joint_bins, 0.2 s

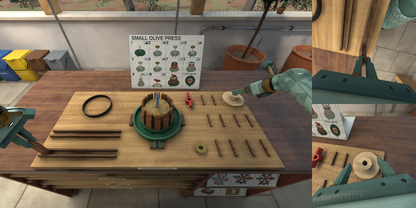R joints 45 50 -28 74 88 -70 -1, 624 -422 115, 60 25 -76, 38 -92 0, 75. L joints 99 90 -104 121 114 -97 -29, 342 429 135, 0 0 -100, -100 0 0, 11. Torso joints 359. Base. Head 0 48. Camera 137 0 554, 67 0 -74, 0 -100 0

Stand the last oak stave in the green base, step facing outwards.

128 128 128 128 128 128 128 174 128 128 128 128 128 128 128 0 128 128 128 128 128 128
